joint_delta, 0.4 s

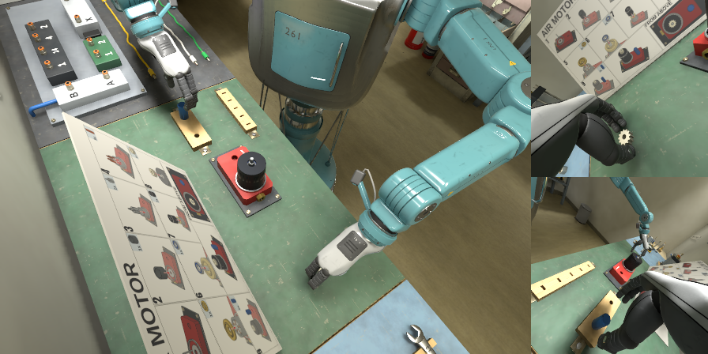R joints 53 56 -27 124 86 -83 -12, 433 -208 95, 0 0 -100, 43 90 0, 69, tips 15 5 124, 22 88 126, 4 89 126. L joints 98 46 -97 82 81 -44 14, 644 242 18, 0 -1 -100, -90 43 0, 34, tips 15 -22 125, 24 -71 126, 6 -72 125. Torso joints 238. Base. Camera 879 171 621, -52 -17 -84, -42 91 8

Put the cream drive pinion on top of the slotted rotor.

R499501500502500500502501t500500500i500500500m500500500 L497499500498498503500493t500495500i500506500m500505500 B500500500
